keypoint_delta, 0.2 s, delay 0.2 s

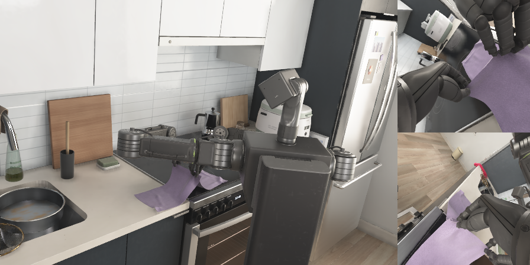R 71 726 1527, -15 98 11, -69 -2 -73, 0, tips 12 32 106, 18 42 105, 3 42 106, -11 38 102, -23 40 92. L -22 727 1612, -10 99 12, -66 2 -75, 0, tips 13 -34 103, 17 -46 105, 3 -47 104, -10 -43 102, -24 -45 92. Camera 1739, 4 33 94, 99 -11 0

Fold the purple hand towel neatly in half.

R502478497483499498482496499t502516494i499492497m500497499r500500500l500500500 L493477496505500504499500497t500500500i500501499m500499499r500500500l500500500
